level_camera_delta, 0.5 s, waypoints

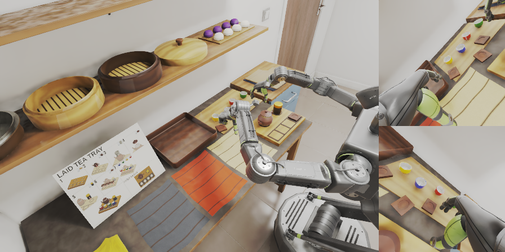R 350 818 1138, 1 100 -1, -71 2 71, 70, tips 15 4 124, 24 89 125, 6 89 125, -10 40 66, -21 39 60. L 131 795 875, 0 100 -1, 46 0 -89, 96, tips 15 12 123, 24 -106 124, 7 -106 126, -10 -40 66, -22 -39 59. Base. Camera 939, -7 66 75, 99 11 0

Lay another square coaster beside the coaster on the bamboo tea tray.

R432544535501499502501t500500500i500500500m500500500r500500500l499501500 L500500500500500500500t500500500i500500501m500500500r500500499l500500500 B500500500
